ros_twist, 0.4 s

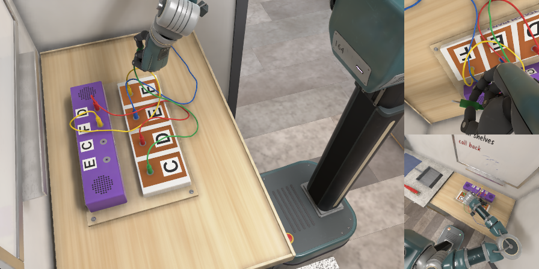R 524 -269 188, 49 -79 -36, -2 40 -92, 1, tips 18 34 107, 19 56 108, 7 45 65, -10 42 58, -22 41 52. Base. Camera 618 459 824, -20 -54 -82, -94 35 -1

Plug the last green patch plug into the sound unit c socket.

twist: {linear: {x: 0.111, y: 0.122, z: 0.024}, angular: {x: 0.56, y: -0.81, z: -0.16}}
gripper: {position: 0.000}
thumb: {thumb_x: 0.001, thumb_y: 0.006, thumb_z: -0.004}
index: {index_x: 0.000, index_y: -0.006, index_z: -0.004}
middle: {middle_x: 0.000, middle_y: 0.000, middle_z: -0.003}
ring: {ring_x: 0.000, ring_y: 0.001, ring_z: -0.003}
little: {little_x: 0.000, little_y: 0.003, little_z: -0.001}
cmd_vel: {linear: {x: 0.000, y: 0.000}, angular: {z: 0.000}}
